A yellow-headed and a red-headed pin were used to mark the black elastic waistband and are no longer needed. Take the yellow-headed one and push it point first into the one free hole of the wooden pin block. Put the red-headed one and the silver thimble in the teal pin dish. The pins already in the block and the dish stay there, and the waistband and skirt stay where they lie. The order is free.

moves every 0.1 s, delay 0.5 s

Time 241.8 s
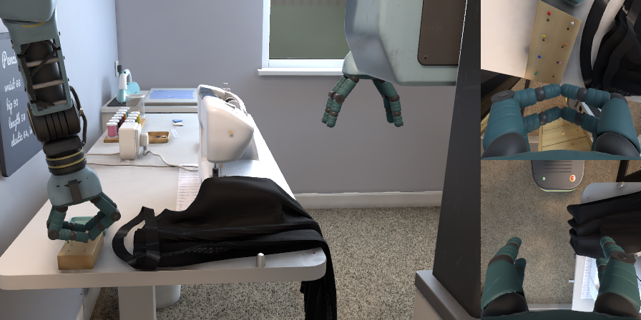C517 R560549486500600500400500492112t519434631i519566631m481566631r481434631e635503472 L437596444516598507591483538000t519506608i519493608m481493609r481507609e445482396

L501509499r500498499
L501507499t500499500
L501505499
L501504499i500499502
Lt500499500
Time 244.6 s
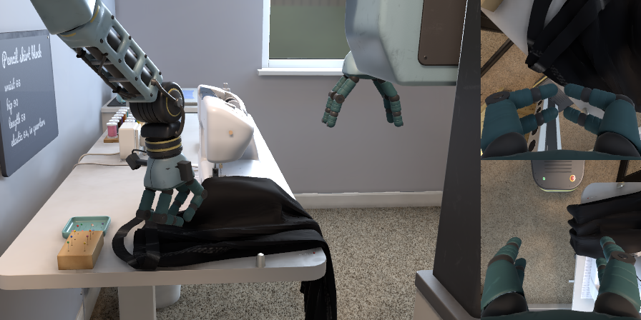C517 R560549486500600500400500492112t519434631i519566631m481566631r481434631e635503472 L479591450511599504549492587006t519511609i519489609m481489609r481511609e446490396

L561504511498476501500
L561505511498476501500
L560505511498476501500
L557507510498479501500
L551511509499483501500
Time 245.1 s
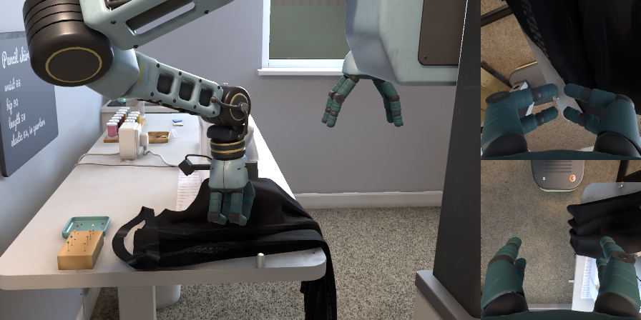C517 R560549486500600500400500492112t519434631i519566631m481566631r481434631e635503472 L504593456508600502517497599006t519511609i519489609m481489609r481511609e455516399

L543517507499489501500
L535521505
L526522503
L518518501
L511513500
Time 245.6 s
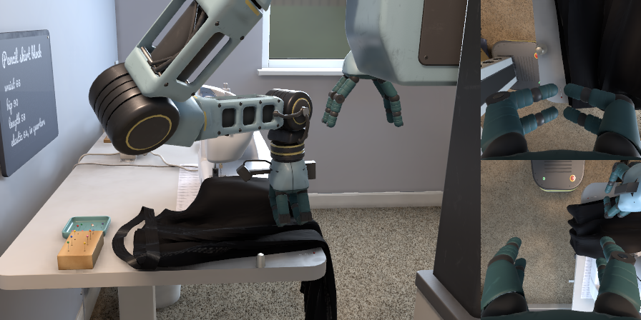C517 R560549486500600500400500492112t519434631i519566631m481566631r481434631e634503472 L529596460506600501483500599006t519511609i519489609m481489609r481511609e473535407

L505508499
L502505499
hold
hold
hold
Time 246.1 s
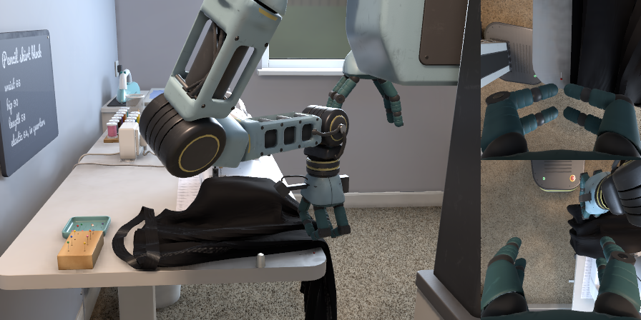C517 R560549486500600500400500492112t519434631i519566631m481566631r481434631e635503472 L541604463505600500476501597006t519511609i519489609m481489609r481511609e483541410

L500502499
L499505500
L499509500
L499511500
L499511499
L500509499
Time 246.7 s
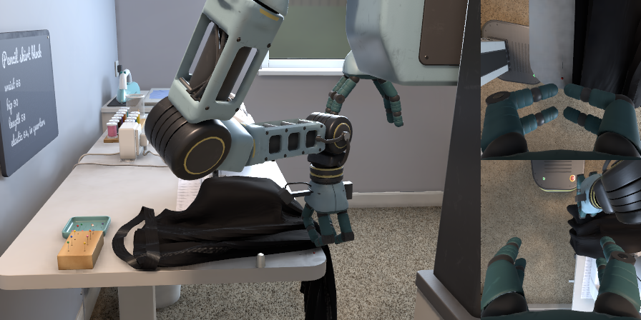C517 R560549486500600500400500492112t519434631i519566631m481566631r481434631e635503472 L542606463505600501476500597006t519511609i519489609m481489609r481511609e484541410

L500506499
hold
L500502500
Lt500495500i500505500m500505500r500495500
hold
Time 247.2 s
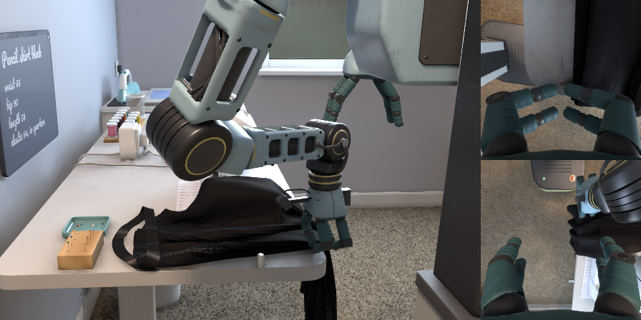C517 R560549486500600500400500492112t519434631i519566631m481566631r481434631e635503472 L541610463505600501476501597006t519511609i519489609m481489609r481511609e484542410

Lm500505500
Lt500496501i500504501m500505500r500495500
Lt500496501i500504501m500505500r500495500
Lt500496501i500504501m500505500r500495500
L501501499t500501500i500499500m500506499r500494499
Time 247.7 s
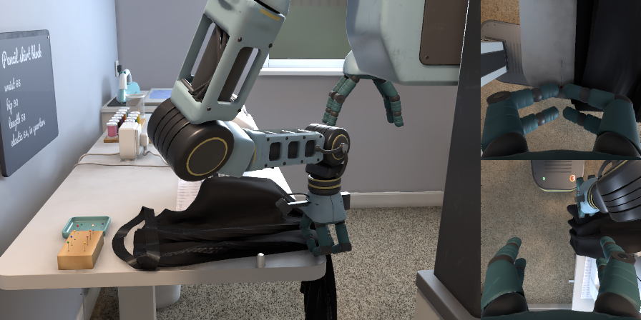C517 R560549486500600500400500492112t519434631i519566631m481566631r481434631e635503472 L541611463505600501476500597000t519507608i519492608m481492609r481508609e485542410

Lt500498498i500503498m500505496r500495496
Lt500497498i500505497m500506495r500494495
Lm500506494
Lr500494495
hold
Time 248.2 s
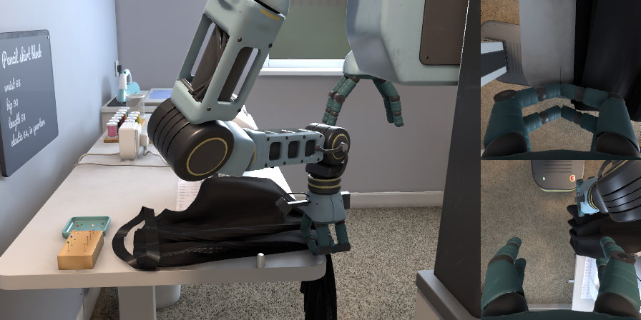C517 R560549486500600500400500492112t519434631i519566631m481566631r481434631e635503472 L541611463505600501476500597000t519504609i519494609m481494612r481506611e485542410

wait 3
L501500499
L501498499
L501494499
L500489499e499500497
L500482499t500496497i500506496m500507495r500493495
L500477499
L500476499t500495497i500507495m500508494r500492494
R501500499 L500480500t500495496i500508494m500509493r500492493
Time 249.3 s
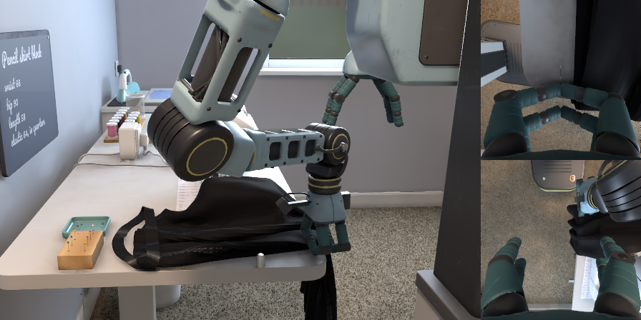C517 R560549486500600500400500492112t519434631i519566631m481566631r481434631e635503472 L541611463505600501476501597000t519504609i519494609m481494610r481506610e484542410

L500487499
Lt500494495i500509493m500510492r500490492
L501498499
Li500510492m500511491r500490492
Lt500493494r500489491
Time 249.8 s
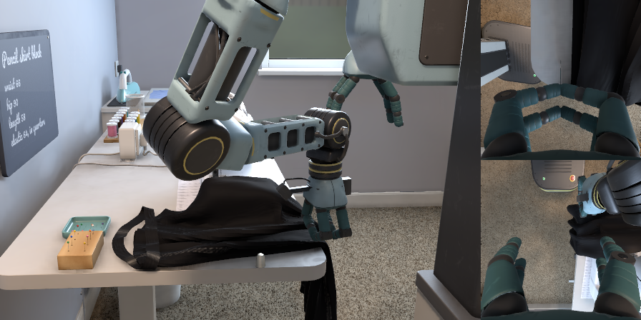C517 R560549486500600500400500492112t519434631i519566631m481566631r481434631e635503472 L541602463505600501476500597000t519504610i519494609m481494610r481505610e483541410

Li500511491m500512490
L496497500501498500500t500492494m500513490r500488490
L488492500501495500500t500492493i500512490m500513489
L475485500502491500500r500487489
L460477500503486500500t500491492i500513489m500514488r500486488
L449474500504482500500
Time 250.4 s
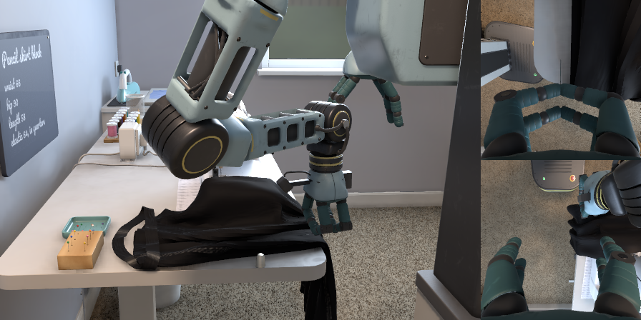C517 R560549486500600500400500492112t519434631i519566631m481566631r481434631e635503472 L541601463505600501476500597000t519504609i519494609m481495610r481505610e483541410

L442475502505480500500i500514488m500515487r500486487
L439481505505479500500t500490491i500515487m500515486r500485486
L436488508505479499500
L435493509505479499500
L434495510505480499500
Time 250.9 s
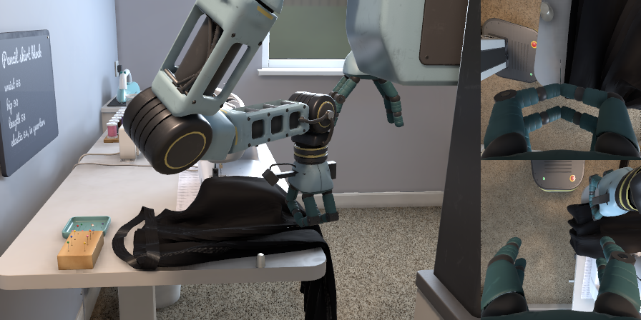C517 R560549486500600500400500492112t519434631i519566631m481566631r481434631e635503472 L529594463505600505462497593000t519504609i519494609m481495610r481505610e474536405

L433495509505480499500
L433495510505479498500e480469483
L433495509506479498500
L433495509506479497500
L433496509506480497500
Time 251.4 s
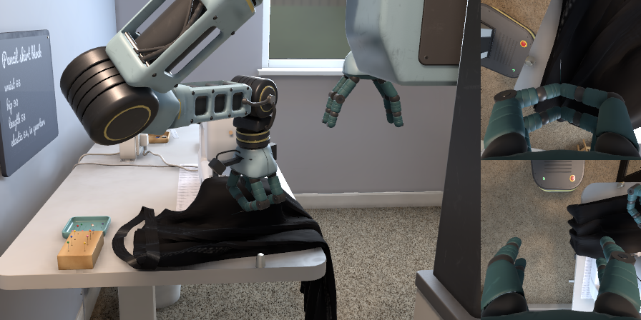C517 R560549486500600500400500492112t519434631i519566631m481566631r481434631e635503472 L503589467504599513436492576000t519504609i519494609m481495610r481505609e460523395

L433496510506480497500
L434498513505480497500
L435501517505479496500
L437505521506480496500
L438508524506480496500
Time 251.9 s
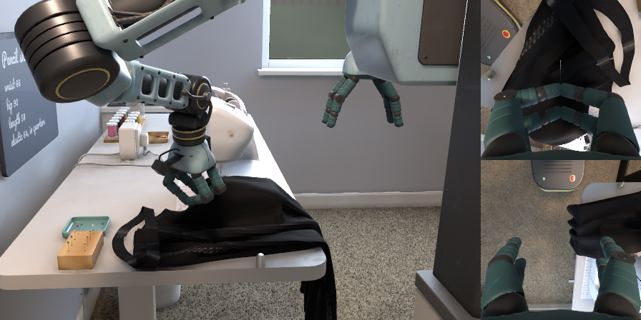C517 R560549486500600500400500492112t519434631i519566631m481566631r481434631e635503472 L474588471503598522416491553000t519504609i519494609m481495610r481505609e452510389

L439509525506480495500
L440510525506480495500
L447512523505482495500
L459517518504486497500
L474519513503490498500
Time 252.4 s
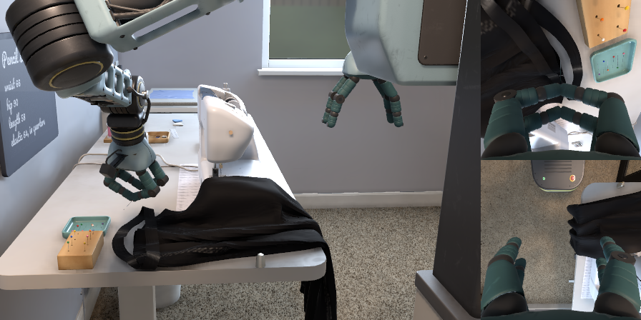C517 R560549486500600500400500492112t519434631i519566631m481566631r481434631e635503472 L446589479502595530404494526000t519504609i519494609m481495610r481505609e452511390

L488518507
L498513503
L502507500500500501500
hold
L502500499
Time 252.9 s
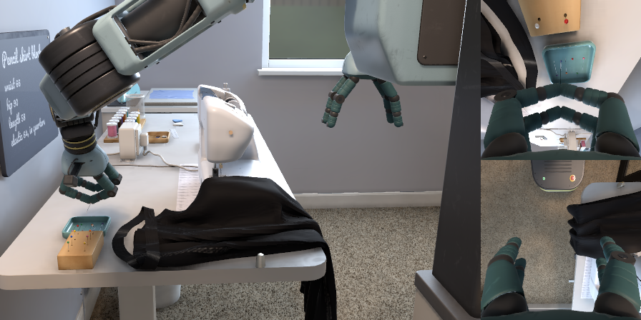C517 R560549486500600500400500492112t519434631i519566631m481566631r481434631e635503472 L424595488501593537400501502000t519504609i519494609m481495610r481505609e457519403

hold
hold
L500501502499499500500
L500503504498498500500
L499507509497497500500
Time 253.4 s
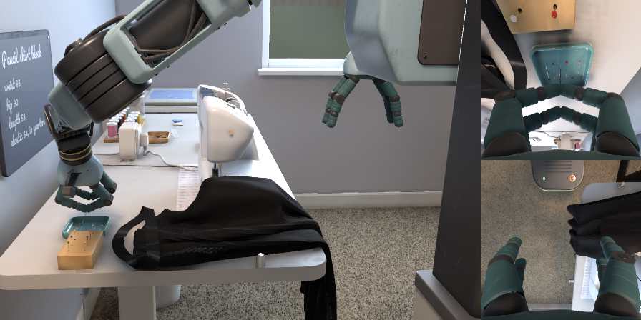C517 R560549486500600500400500492112t519434631i519566631m481566631r481434631e635503472 L423598489500593537400500500000t519504609i519494609m481495610r481505609e459521405

L498510512496495500500
L498512514496495500500
L498512514495495500500
L499511510496496501500
L500509506
L501506502
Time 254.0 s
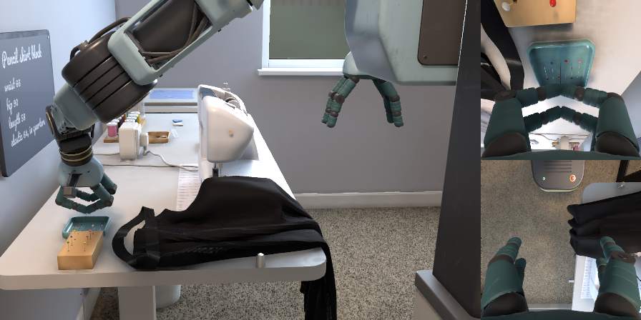C517 R560549486500600500400500492112t519434631i519566631m481566631r481434631e635503472 L423601491500594534400501497000t519504609i519494609m481495610r481505609e461522411

L501504500
hold
L501500499t500492493i500512490m500512490r500488490
Lt500497498i500504497m500504497r500496497
Lt500501500i500499500m500499500r500501500
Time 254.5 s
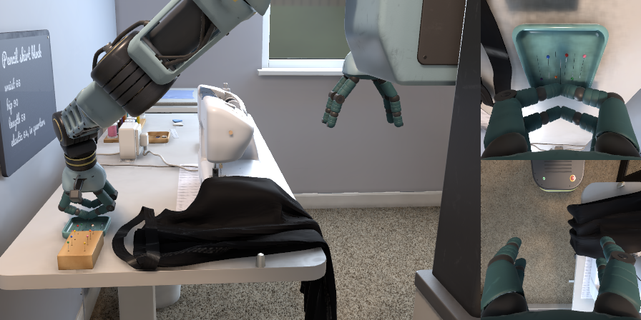C517 R560549486500600500400500492112t519434631i519566631m481566631r481434631e635503472 L422606496498595530400500492000t519504609i519494609m481495610r481505609e465522423

Lt500504500i500497500m500497500r500503500
Lt500506500i500494500m500495500r500505500
Lt500507500i500494500m500494499r500505499
Lm500496499
hold
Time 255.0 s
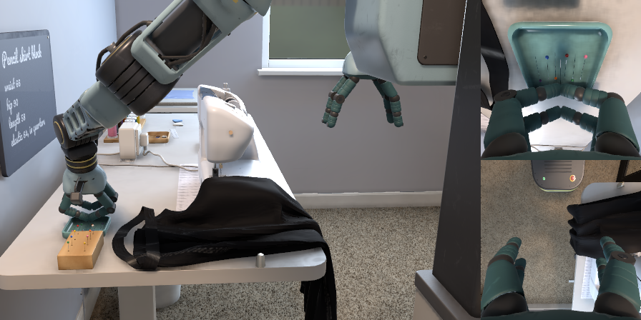C517 R560549486500600500400500492112t519434631i519566631m481566631r481434631e635503472 L421607496497595530400500492000t519504610i519494610m481494610r481506610e466522424

hold
hold
hold
hold
L502498498
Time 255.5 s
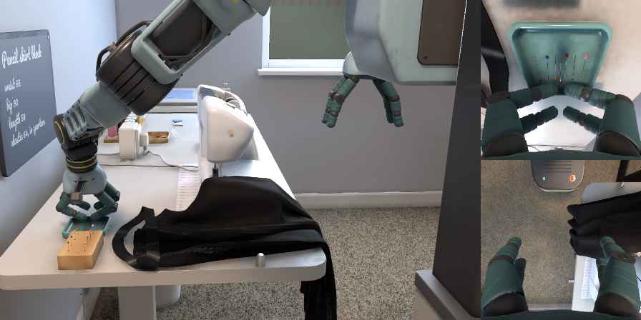C517 R560549486500600500400500492112t519434631i519566631m481566631r481434631e635503472 L421607496497595530400500492008t519512610i519488610m481488609r481512609e466522424

hold
hold
hold
L501493498
L502486498500501500500t500505500i500495500m500494500r500506500
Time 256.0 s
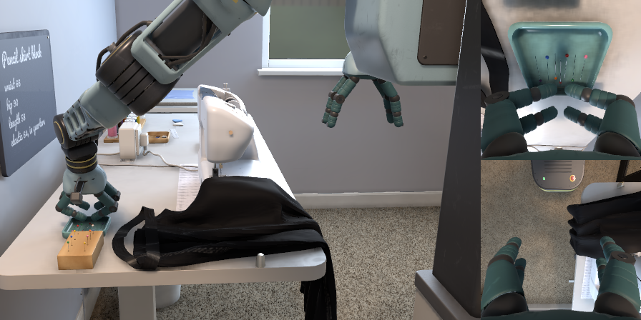C517 R560549486500600500400500492112t519434631i519566631m481566631r481434631e635503472 L422607496497595530400500492008t519512610i519488610m481488609r481512609e466522424

L506474496500504499500t500511500i500489500m500488500r500512500
L512465493500508499500
L525465485500511499500
L539471476500513499500e482492449
L551479470500513499500
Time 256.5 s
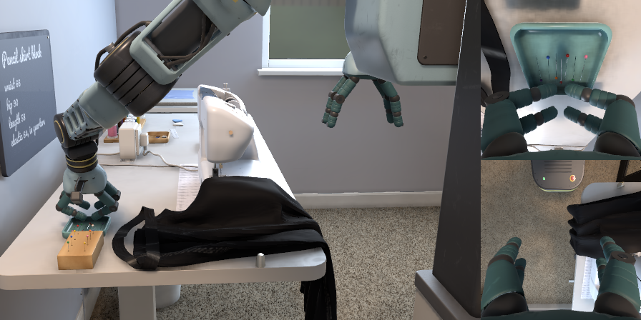C517 R560549486500600500400500492112t519434631i519566631m481566631r481434631e635503472 L422605496497595530400500492010t519513610i519487610m481487609r481513609e465522422

L558483466501513499500
L561485465501514499500
L562487464501514498500
L562488465501514498500
L563491466501514498500e495482472
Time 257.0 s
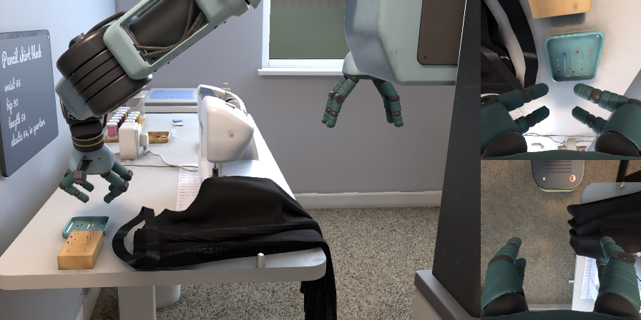C517 R560549486500600500400500492112t519434631i519566631m481566631r481434631e635503472 L432593489502595530400500506030t519523610i519477610m481476609r481524609e457519404

L564496469501514498500
L565502472501513498500
L566506474501513498500
L567508475501513498500
L567509475502514498500
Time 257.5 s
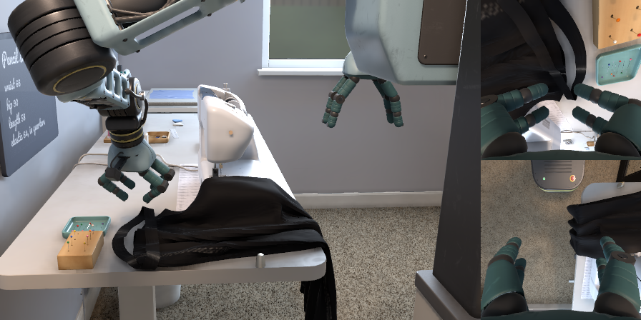C517 R560549486500600500400500492112t519434631i519566631m481566631r481434631e635503472 L457588475508595530403500525030t519523610i519477610m481476609r481524609e452509387

L567509475502513499500
L567509475503513499500
L565509476503513499500
L558512478502512499500
L549514482502510499500
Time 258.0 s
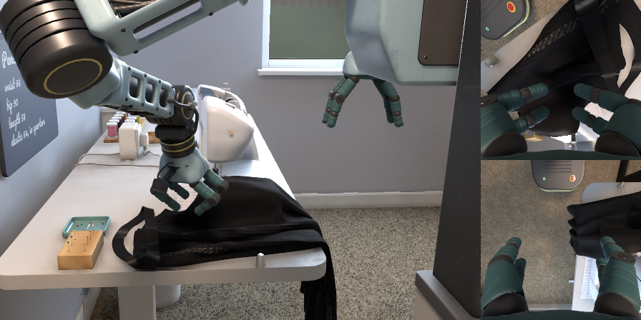C517 R560549486500600500400500492112t519434631i519566631m481566631r481434631e635503472 L485590464515594530410501543030t519523610i519477610m481476609r481524609e454511380

L532517488
L517518493501503499500
L507515497
L503509499
L501504499
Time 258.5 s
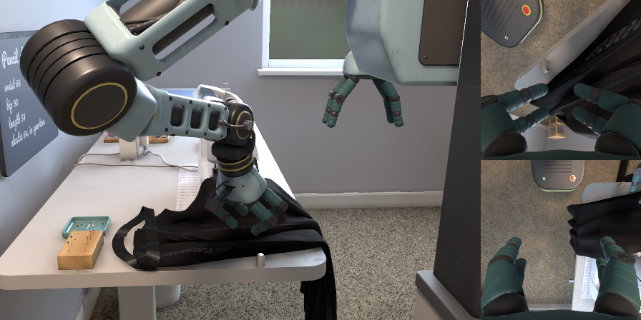C517 R560549486500600500400500492112t519434631i519566631m481566631r481434631e635503472 L510595455521593530419500558030t519523610i519477610m481476609r481524609e462520376

hold
hold
hold
hold
hold
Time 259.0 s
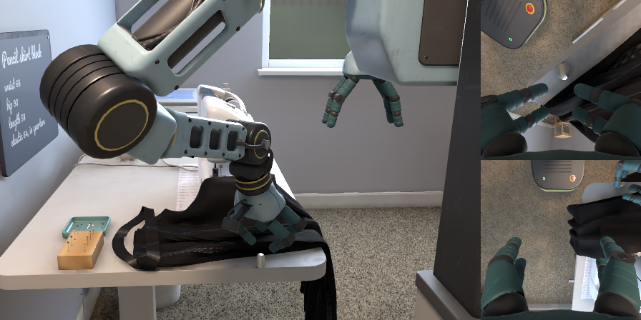C517 R560549486500600500400500492112t519434631i519566631m481566631r481434631e635503472 L515601454523593530420500560030t519523610i519477610m481476609r481524609e465524375

L500500500
hold
L500500500
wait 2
L500504500t500498499i500503499m500502499r500498499e498500504
L500508500t500496498i500506497m500505498r500495498e500502504
L499513500t500498499i500502499m500502499r500498499
L499515501m500501500r500499500
L499514500t500501501i500498501
L500510500
Lr500500501
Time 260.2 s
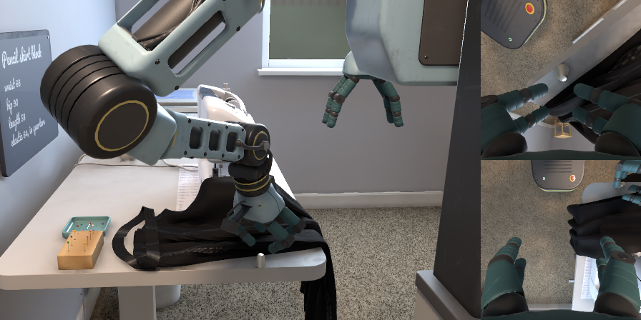C517 R560549486500600500400500492112t519434631i519566631m481566631r481434631e635503472 L514602454523593530420500560028t519522609i519478609m481477609r481523609e465524376

hold
L501500499
Lt500495500i500505500m500505500r500495500
hold
Lt500495500i500505500r500495500
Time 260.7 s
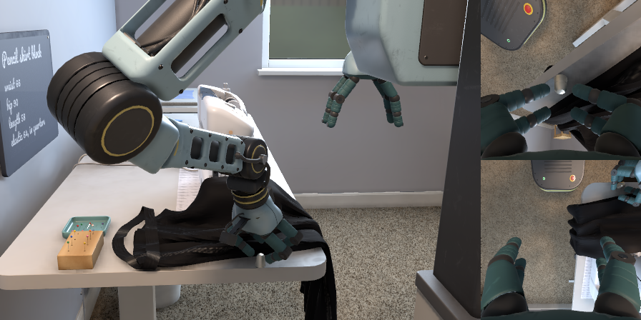C517 R560549486500600500400500492112t519434631i519566631m481566631r481434631e635503472 L514607454523593530420500560026t519521609i519479609m481479609r481521608e466526377

Lt500495500i500505500m500505500r500495500
Lt500495500i500505500m500505500r500495500
Lt500495500i500505500r500495500
Lt500501500i500499500m500505501r500495500
Lt500501499m500504500r500495500
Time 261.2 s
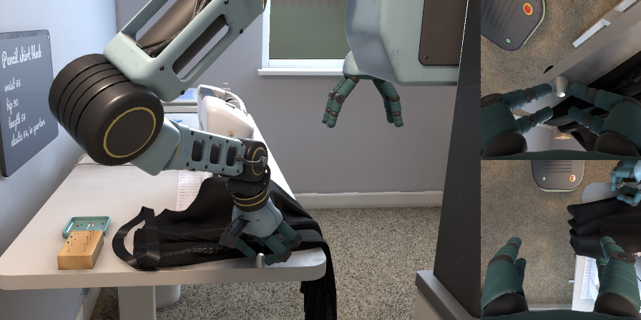C517 R560549486500600500400500492112t519434631i519566631m481566631r481434631e635503472 L514608454523593530420500560017t519517609i519483609m481483609r481517609e466526377

Li500499499m500505500r500495500
Lm500505500r500495500
Lm500505500r500496500
Li500502499m500501499r500499499
Lt500497498i500505497m500503497r500497497
